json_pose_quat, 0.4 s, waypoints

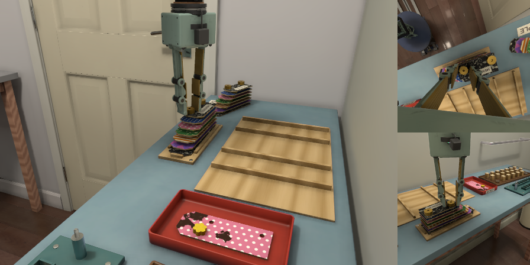R 498 538 1027, 0 0 -100, 49 87 0, 38. Camera 808 -215 1302, -32 86 -41, 94 35 1
{"arm": {"position": [0.498, 0.538, 1.027], "rotation": [0.001, 0.252, 0.968, 0.001], "gripper": 0.038}}

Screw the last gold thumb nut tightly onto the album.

{"arm": {"rotation": [0.000, -0.080, 0.997, 0.001]}}
